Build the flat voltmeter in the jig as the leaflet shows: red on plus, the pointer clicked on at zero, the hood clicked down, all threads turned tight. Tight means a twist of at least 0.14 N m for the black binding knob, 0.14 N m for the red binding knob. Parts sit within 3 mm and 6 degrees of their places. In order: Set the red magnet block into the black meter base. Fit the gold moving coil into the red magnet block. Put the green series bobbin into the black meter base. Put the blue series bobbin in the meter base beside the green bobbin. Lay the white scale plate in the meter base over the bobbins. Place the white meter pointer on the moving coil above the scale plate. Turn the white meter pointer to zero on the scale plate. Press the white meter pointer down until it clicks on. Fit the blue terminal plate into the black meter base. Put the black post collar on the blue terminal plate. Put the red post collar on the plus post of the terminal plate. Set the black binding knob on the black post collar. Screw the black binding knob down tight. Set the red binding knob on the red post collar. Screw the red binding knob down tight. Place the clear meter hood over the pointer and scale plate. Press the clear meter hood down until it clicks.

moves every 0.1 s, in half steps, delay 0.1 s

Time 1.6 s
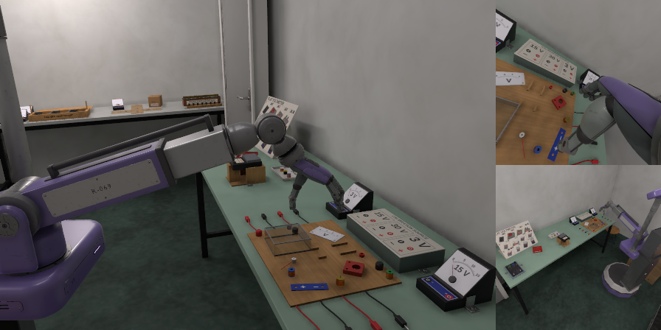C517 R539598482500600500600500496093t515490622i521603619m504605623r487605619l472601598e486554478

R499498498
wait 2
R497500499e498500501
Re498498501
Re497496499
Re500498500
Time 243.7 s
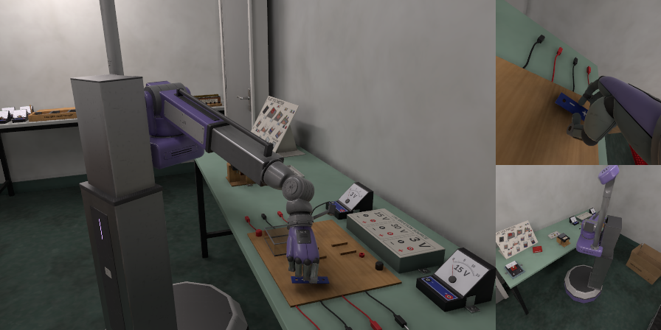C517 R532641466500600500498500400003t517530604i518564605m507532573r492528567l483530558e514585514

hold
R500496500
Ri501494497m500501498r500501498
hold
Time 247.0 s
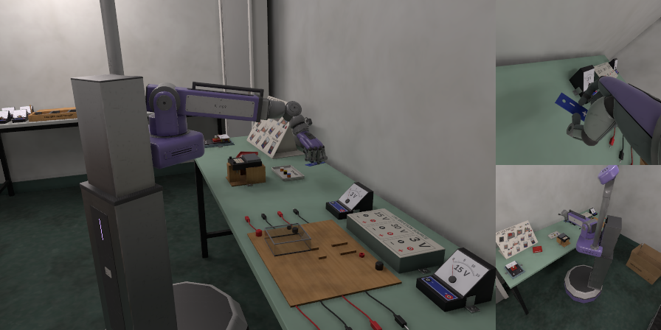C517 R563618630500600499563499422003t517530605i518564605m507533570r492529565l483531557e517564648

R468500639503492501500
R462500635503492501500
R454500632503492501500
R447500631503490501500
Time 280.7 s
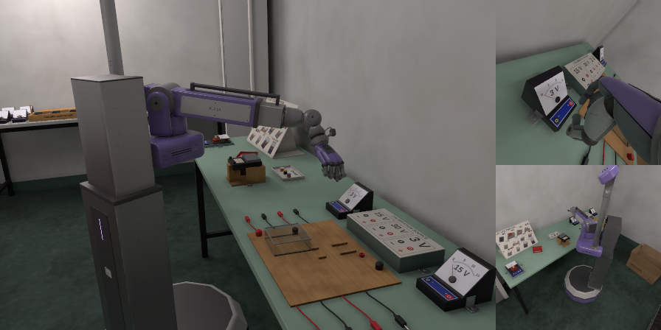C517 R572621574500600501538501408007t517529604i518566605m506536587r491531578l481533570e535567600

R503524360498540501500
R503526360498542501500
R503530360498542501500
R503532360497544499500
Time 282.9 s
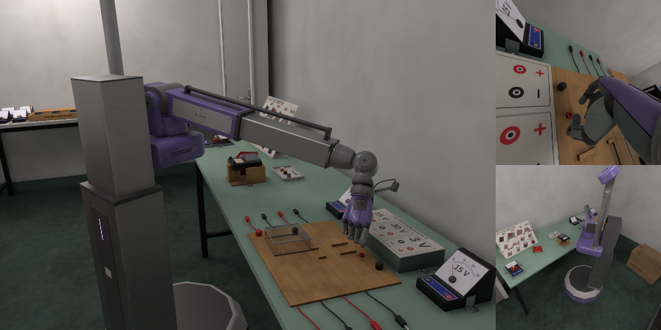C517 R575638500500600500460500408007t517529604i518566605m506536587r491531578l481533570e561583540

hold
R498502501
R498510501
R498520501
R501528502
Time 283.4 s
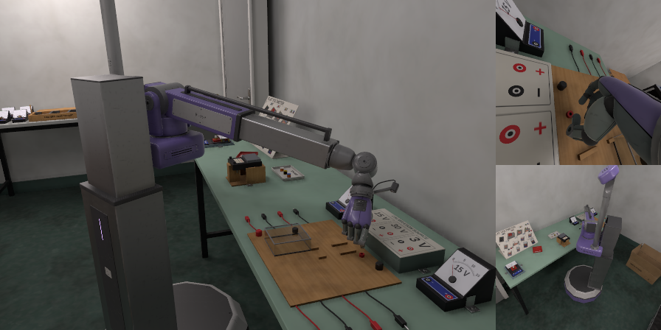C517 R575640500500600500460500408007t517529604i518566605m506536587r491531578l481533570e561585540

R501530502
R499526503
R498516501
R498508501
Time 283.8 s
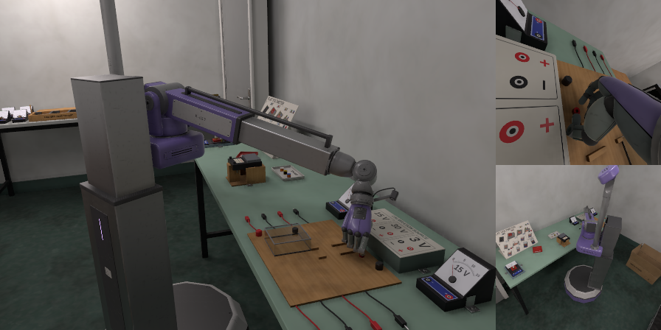C517 R575646500500600500461500408007t517529604i518566605m506536587r491531578l481533570e562590540

hold
hold
Rt500502500i500499500l501500501
Rt500505500i500495500
hold
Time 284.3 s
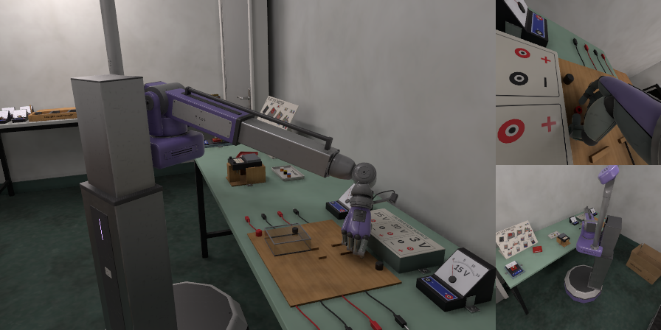C517 R575647500500600500460500408006t517530604i518566605m506536587r491531578l482533570e562590540

Ri500495499
Rt500502500i501495499
Ri501495499
Rt500502500i501495499
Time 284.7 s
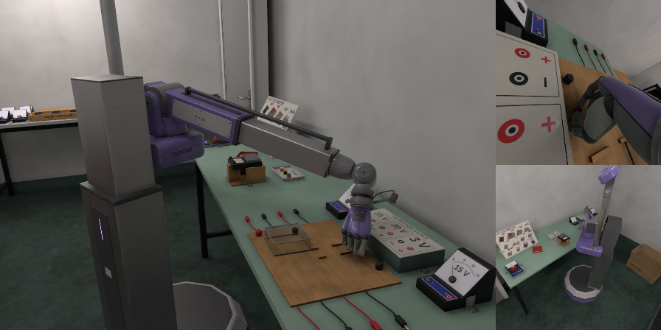C517 R575647500500600500460500408000t517534604i519559604m506536586r491531578l482532570e562590540

Rt500499499i500499499
Rt500502498i500498498m500499498r500500497l501500499
Rt501503497i501497498m500498496r500499496l501499496
Rt501505498i501496498m500498496r500499496
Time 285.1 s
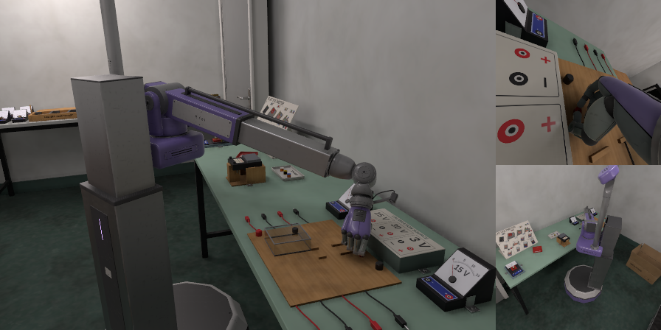C517 R575647500500600500460500408000t517534604i519558603m506536586r491531577l482532569e562590540

R501496502t500502499i500497499m500498496r500499496l501499496
R501494502m500498496r500499496l501499496
R499490503m500499496r500499496
R498486501r500500496l501500499
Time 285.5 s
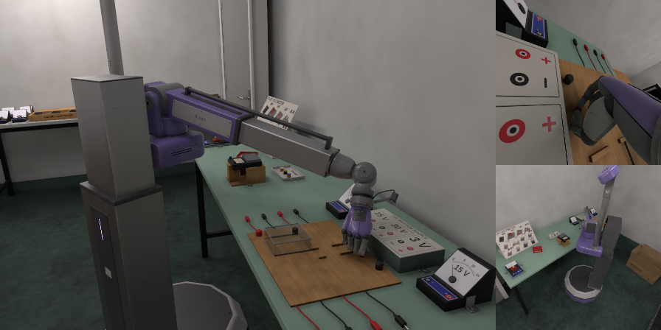C517 R575646500500600500460500408000t518535604i519558604m506533580r491530573l483531564e562590540

R498480501
R498476501
R499476503
R501480502
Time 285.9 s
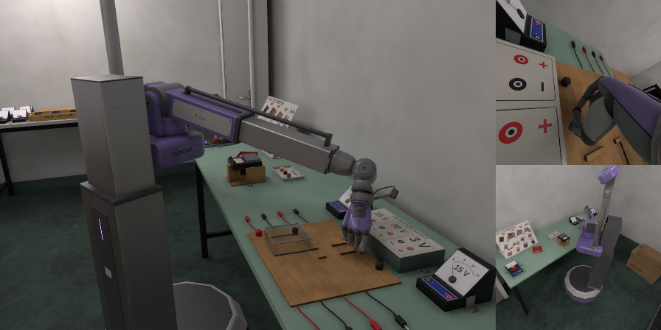C517 R575642500500600500460500408000t518535604i519558604m506533579r492530571l483531563e561586540

R501488502
hold
hold
R497494512500496500500
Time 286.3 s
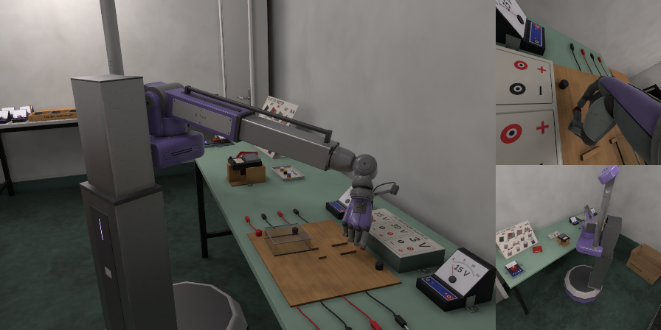C517 R575640500500600500460500408000t518535604i519558604m506533579r492530571l483531563e562585540

R497488528500492500500
R496478550498484501500
R496468570498476501500
R493460593500468500500
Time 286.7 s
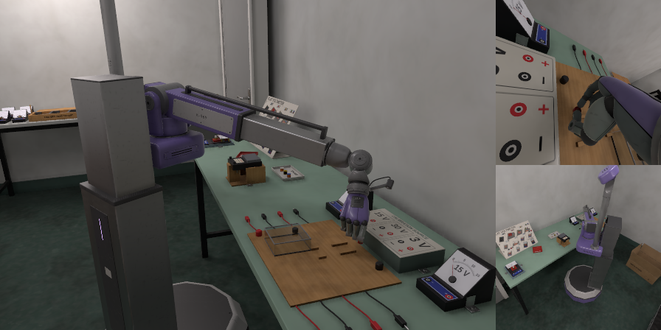C517 R574637509500600499471499404000t518535604i519558604m506533579r492530571l483531563e558582549

R493456611502460499500
R496456622500456500500
R497456631500456500500
R499460634500456500500
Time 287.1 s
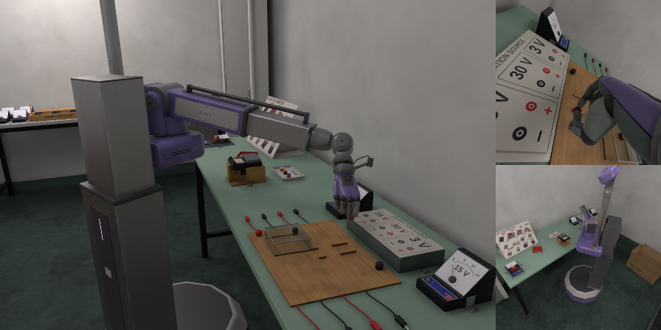C517 R573628533500600499500499400000t518535604i519558604m506533579r492530571l483531563e547574571

R499464634502456499500m500500499r500500498
R501468633503458501500t499503498i501495497m500500498r500500497l501500500
R501470633503458501500t499504498m500500497r500500496l500500499
R500474636500458500500m500500497l500500498
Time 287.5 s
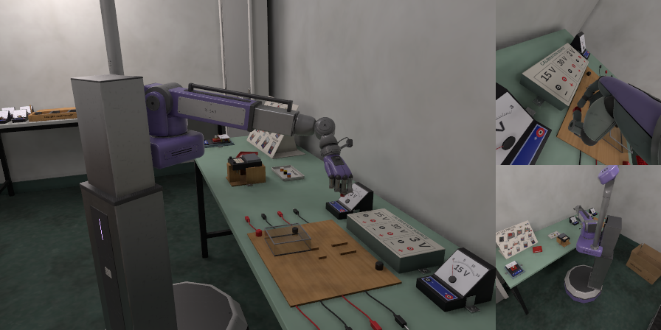C517 R573621560499600499530500405000t518536604i519558604m506533577r492530570l483531562e538567593

R500478636502460499500m500500497r500500496
R498484637502462499500r500500496l501500499
R496490638502464499500m500499498
R494496639502466499500
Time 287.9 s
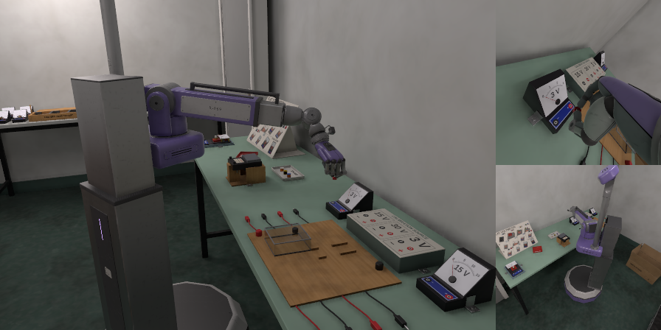C517 R573618588500600499555499416000t518536605i519558604m507533574r492529567l483531559e530565613

R494500639503466501500
R492500638503466501500
R490500638503468501500
R487500637502470499500
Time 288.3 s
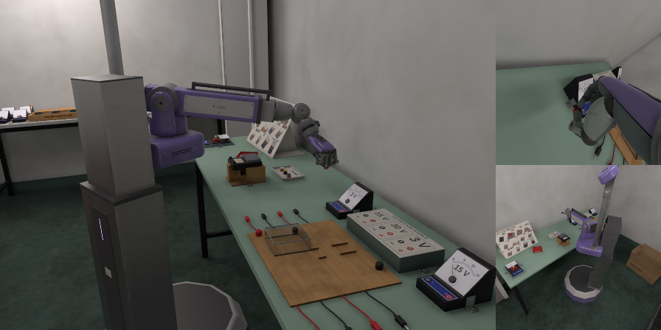C517 R571618617500600499573499432000t518536605i519558604m507532573r492529567l483531559e523564633

R486500635502472499500
R483500637503474501500
R480500636503476501500
R476500636503476501500
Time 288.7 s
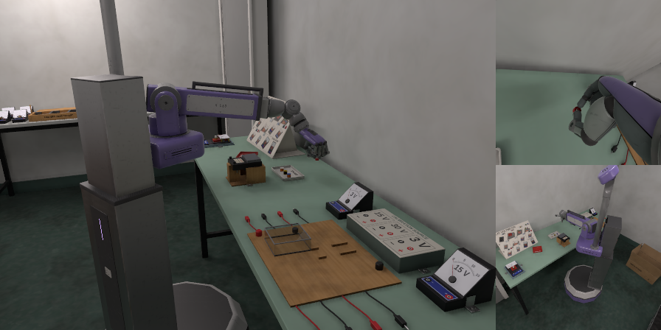C517 R567618645500600499585499447000t518536605i519558604m507532573r492529567l483531559e517564651

R473500635503478501500
R468500633503478501500
R463500633503476501500
R455502630503476501500
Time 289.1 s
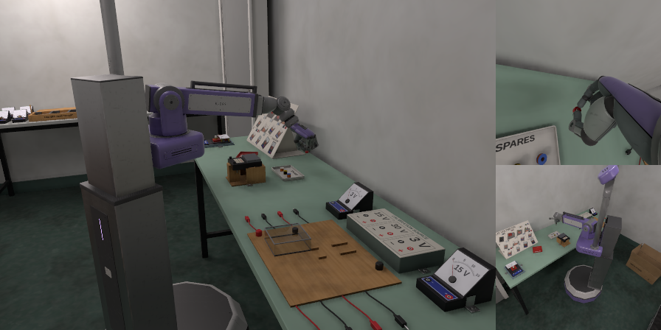C517 R560618672500600499592499461000t518536605i519558604m507532573r492529567l483531559e510564669

R450502628503476501500
R445500626503474501500
R439500624503472501500
R433500620503472501500
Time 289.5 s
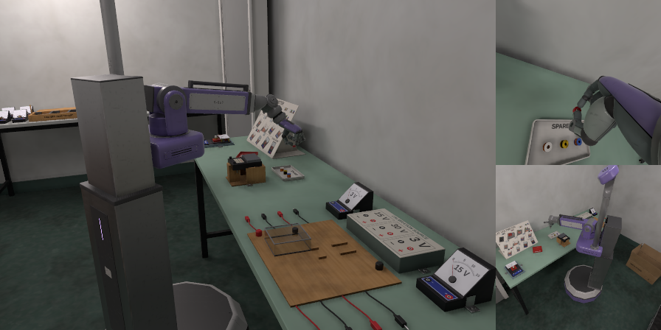C517 R549618698500600499598499479000t518536605i519558604m507532573r492529567l483531559e500564686

R429500615503472501500
R424500613501470502500
R420500610501468502500
R415500608503468501500
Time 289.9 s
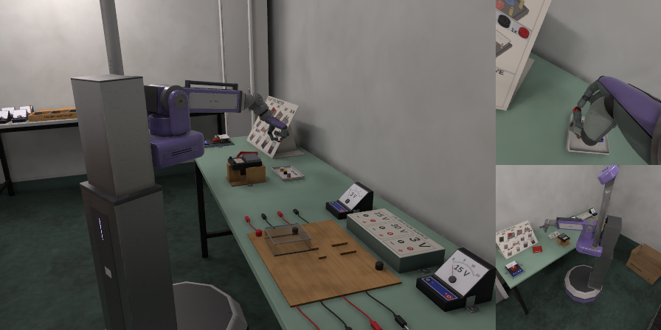C517 R533618721501600499600499500000t518536605i519558604m507532573r492529567l483531559e488564700

R411500606503466501500
R410500602501466502500
R407500601501464502500
R407500601503464501500t500504496i501495498r500500498l501500500
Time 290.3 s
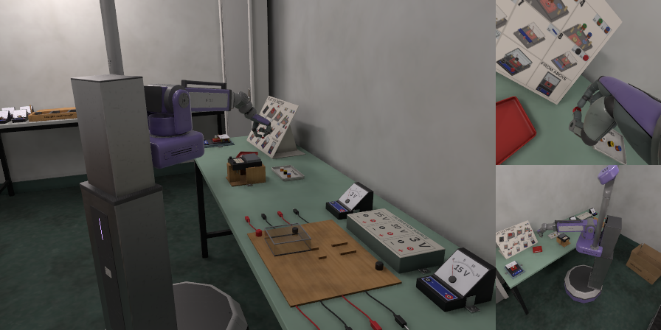C517 R514618742501600499597499524000t518536605i519558604m507532573r492529567l483531559e475564711

R405500600503462503500
R405500600502462504500
R404498598501462502500
R406498597501460502500
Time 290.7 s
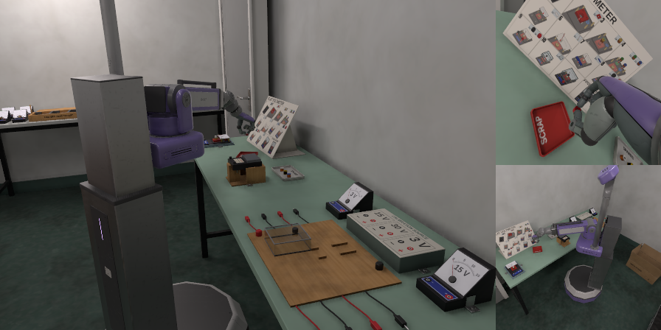C517 R494618763501600499587500549000t518537604i519559605m507532573r492529566l483531558e462564723

R406496597501458502500
R405498600503456503500
R406500599503454503500
R408510598501452502500
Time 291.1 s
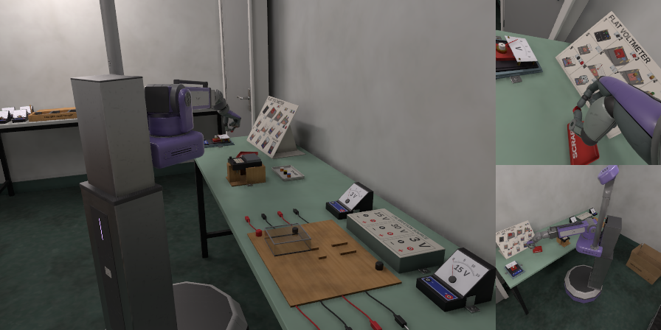C517 R474618783501600500568500573000t518537604i519559605m507532573r492529566l483531558e451564736

R408520598501452502500
R410534597501452502500
R413544594501452502500
R418552591501452502500t499502498i501494496
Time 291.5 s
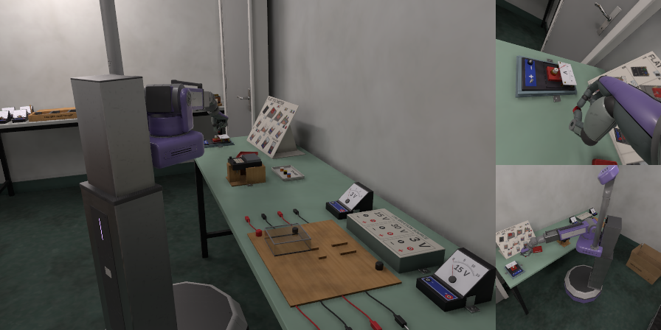C517 R455624802501600499540500592000t518537604i519559605m507532573r492529566l483531558e443570751

R425554586503456503500
R435550575503462503500
R452542559501468502500
R466530542501476502500
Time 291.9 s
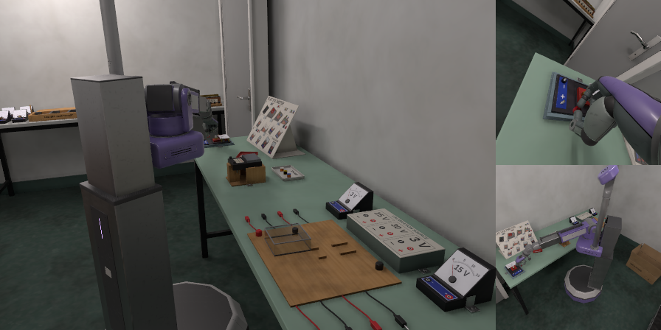C517 R442634818501600500513500599000t517537604i519559605m507532573r492529566l483531558e439579765

R477518528501486502500
R491508513501494502500
Rt500501499i501495497m500500501r499500499l501500502
Rm500501502r499500501l500500503
